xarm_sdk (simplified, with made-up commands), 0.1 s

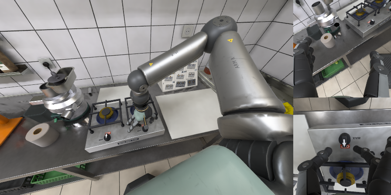R 398 -142 969, -1 -9 -100, 15 98 -9, 48, tips 0 -33 145, 23 97 134, 0 33 147, -23 99 133. L 279 478 1159, 73 -46 -51, -65 -70 -30, 126, tips 0 76 145, 23 -74 147, 0 -74 147, -23 -74 147. Base. Head -24 45. Camera 127 -30 1472, 65 -28 -71, -40 -92 0
right.set_servo_cartesian([397.9, -142.2, 969.0, -174.6, 0.3, 171.5])
right.set_gripper_position(324)
right.move_thumb(0.0, -32.5, 144.9)
right.move_index(23.0, 96.9, 134.0)
right.move_middle(0.0, 33.2, 146.7)
right.move_ring(-23.0, 98.9, 132.5)
left.set_servo_cartesian([279.0, 478.2, 1159.5, -149.7, -53.8, -68.5])
left.set_gripper_position(850)
left.move_thumb(0.0, 75.7, 144.9)
left.move_index(23.0, -74.1, 146.5)
left.move_middle(0.0, -74.1, 146.5)
left.move_ring(-23.0, -74.1, 146.5)
base.move(0.0, 0.0, 0.0)
head.move(-23.7, 45.1)

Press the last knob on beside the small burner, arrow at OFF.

right.set_servo_cartesian([404.7, -159.1, 992.6, -174.9, -1.8, 177.9])
right.set_gripper_position(463)
right.move_thumb(0.0, -45.0, 145.0)
right.move_index(23.0, 101.8, 129.4)
right.move_middle(0.0, 43.2, 146.7)
right.move_ring(-23.0, 102.2, 129.1)
left.set_servo_cartesian([278.9, 477.9, 1159.5, -149.6, -53.7, -68.5])
